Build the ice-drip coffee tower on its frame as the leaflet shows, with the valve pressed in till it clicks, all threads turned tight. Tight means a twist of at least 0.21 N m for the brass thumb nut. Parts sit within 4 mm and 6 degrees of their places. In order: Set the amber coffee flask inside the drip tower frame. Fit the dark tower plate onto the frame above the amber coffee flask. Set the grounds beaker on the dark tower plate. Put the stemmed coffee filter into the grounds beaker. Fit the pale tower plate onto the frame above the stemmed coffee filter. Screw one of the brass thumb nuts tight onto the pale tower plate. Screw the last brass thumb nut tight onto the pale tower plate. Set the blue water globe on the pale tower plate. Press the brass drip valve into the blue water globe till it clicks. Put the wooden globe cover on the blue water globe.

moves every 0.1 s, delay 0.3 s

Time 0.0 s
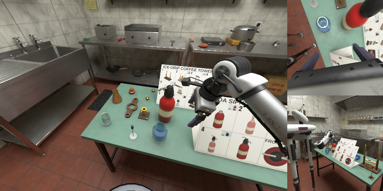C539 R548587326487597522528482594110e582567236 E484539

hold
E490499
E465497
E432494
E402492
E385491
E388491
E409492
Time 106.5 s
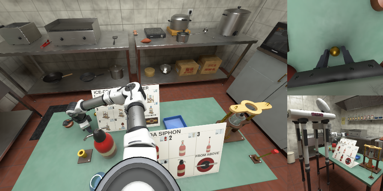C546 R403675338500600500439500579034e487585335 E493546

R500494500
R501483500
R504468500
R510454499
R515444499
R518440499
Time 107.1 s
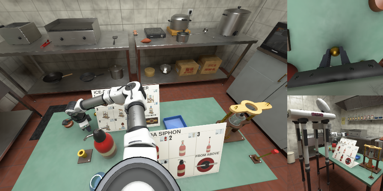C546 R403672338500600500439500579028e488583335 E493546

R519439499
R520439499
R520438499e523470494
R519438499
R519438500
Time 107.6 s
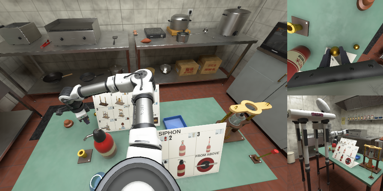C546 R411644338499600501439499579028e499567335 E493546

R519438500
R520438499
R521438499
R524440499
R529443499499501500500
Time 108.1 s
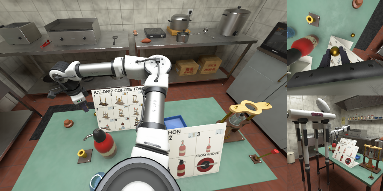C546 R421612337500600501439499579028e511551331 E493546

R537449499
R545457499
R552467499
R558477499
R562486498
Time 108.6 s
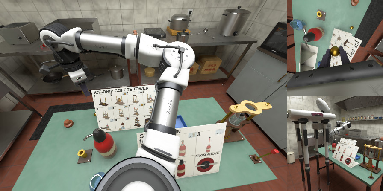C546 R435582337499600500439499580028e523538322 E493546

R565493498
R566498498
R566500499e545512463
R565500499e542505456
R565500498e538500450
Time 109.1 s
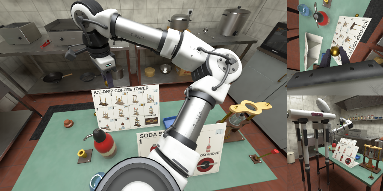C546 R466571335499600501439499580028e547539309 E493546

R565500498e533500448
R566500499e527495445
R566500499e522499449
R565499498500500499500e517497450
R565500498e513501456
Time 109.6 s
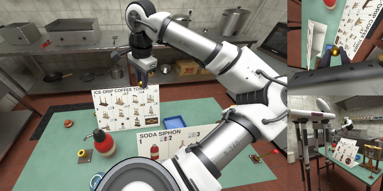C546 R500571334499600500439499580028e569543285 E493546

R565499498e509499460
R565500498e506499464
R565500498e505501470
R564502498e503499473
R564504498e501498477
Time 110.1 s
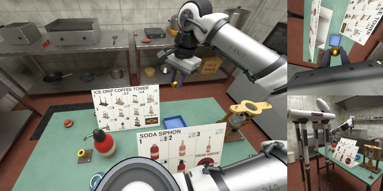C546 R534571333499600500439499579028e578542260 E493546

R564507498e502503484
R564512498e504511490
R562517499500500499500
R560522499e502505494
R558526499e501503496
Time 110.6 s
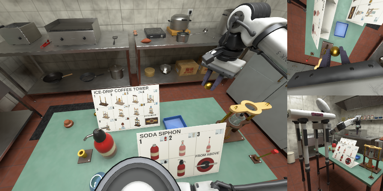C546 R567572331499600500439499579028e579543247 E493546

R555529498e503509499
R547530499
R537526501
R526519501
R516512501
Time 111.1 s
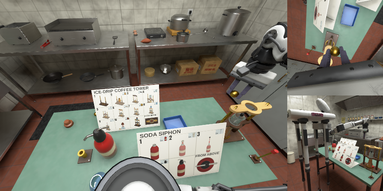C546 R599584330499600500439499579028e581548245 E493546

R508506501500500499500
hold
R500500501
hold
hold
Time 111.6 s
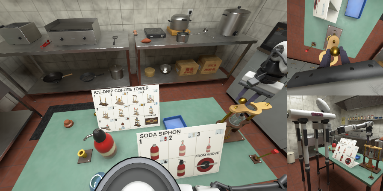C546 R611593329500600500439500579028e582553246 E493546

R493502495
R487505491
R489510491
R494513496500500501500
R499514499
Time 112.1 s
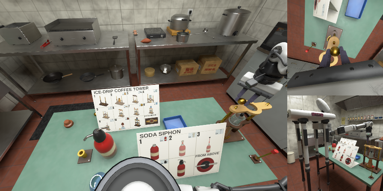C546 R610594328500600500439500579028e582553245 E493546

R500512500
R500508500
hold
hold
R499501500500522500500
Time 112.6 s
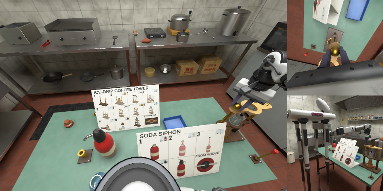C546 R608600327500600500439500579028e583556242 E493546

R499501500500544500500
R499501500500554500500
R499501500500555500500
R499501500500556500500
R499501500500556500500
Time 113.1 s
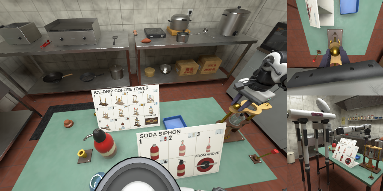C546 R608600327500600500475500597028e583555242 E493546

R500501500500555500500
R500501501500555500500
R500501501501555500500
R500501501501555500500
R500501501500555500500
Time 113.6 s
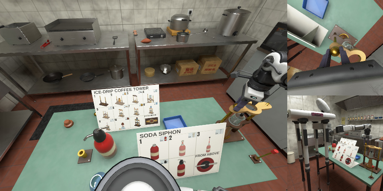C546 R608600327500600500568500573028e582551241 E493546

R500501501500555500500
R500501501501555500500
R501501501500555500500e500500500
R501501501500555500500
R501501501500555500500e499498500
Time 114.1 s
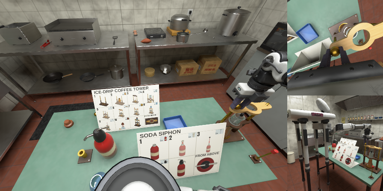C546 R607600327499600500598501482028e580546241 E493546

R501501501501555500500e501503499
R501501501501555499500
R501501501500555500500e499498500
R501501501500555500500e501504499
R501501500500555500500
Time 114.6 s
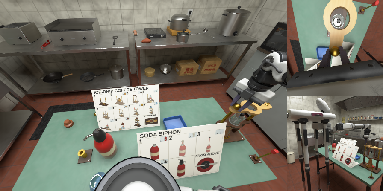C546 R607600327499600500539500408028e580545241 E493546

R502501500500555500500
R501501500500555500500e500501499
R501501500500555500500e502506499
R501501500500555500500
R501501499500552499510
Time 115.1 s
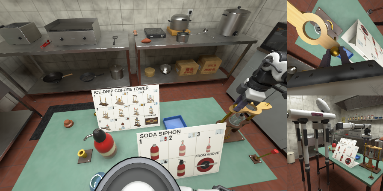C546 R607600327499600500444500417028e580544242 E493546

R501501499500538500500
R501501499500523500500
R501501499500510500500
hold
hold
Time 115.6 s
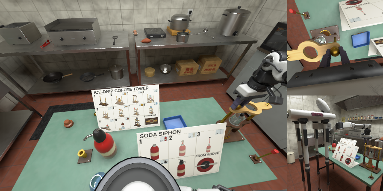C546 R607600327499600500401499483028e579542242 E493546

hold
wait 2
R500500500500478500500
R500500500500455500500
R500500500500445500500
R500500501500444500500
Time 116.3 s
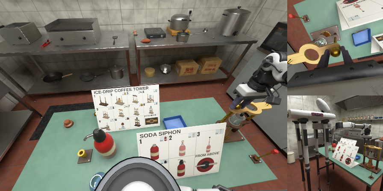C546 R607601327499600500401499489038e579542242 E493546

R500500500500444499500
R499500500500444500500
R500500500500444500500
R500500500500444500500
R500501500500444500500e504513500
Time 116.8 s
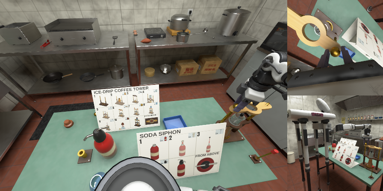C546 R607601327500600500455500411038e581547241 E493546

R499500500500444500500
R500501501500444500500
R500500500500444499500
R500500500500444499500
R500500500500444500500
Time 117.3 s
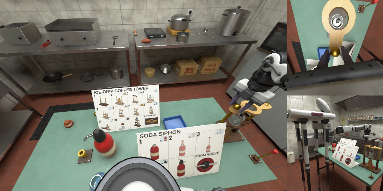C546 R607601327499600500552501415038e582553241 E493546

R500500500499444500500
R500500500499444500500
R499500501500444500500
R500500500500444500500
R500500500500444500500
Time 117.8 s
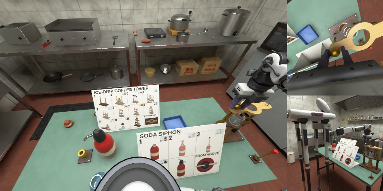C546 R607601327500600500600500500038e583557241 E493546

R500500500500444500500
R500500500500444500500e499495500
R500500500500444500500
R500500500500444500500
R500500500499444500500
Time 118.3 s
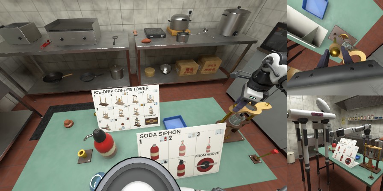C546 R607601327500600501553500585038e584560242 E493546

R500500500499444500500
R500500500500444500500
R500500500500444500500
R500500500500447500500
R500500500500466500500
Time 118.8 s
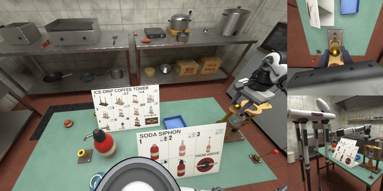C546 R607600327500600500455500589038e584560242 E493546

hold
hold
hold
R500500500500500500462
hold
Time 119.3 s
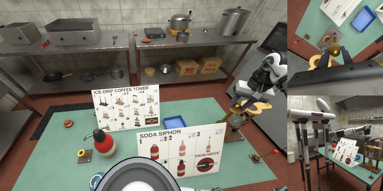C546 R607600327500600500412500548038e584562242 E493546

hold
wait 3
R500500500500512500500
R500500500500533500500
R500500500500549500500e497482499
R500500500500554500500
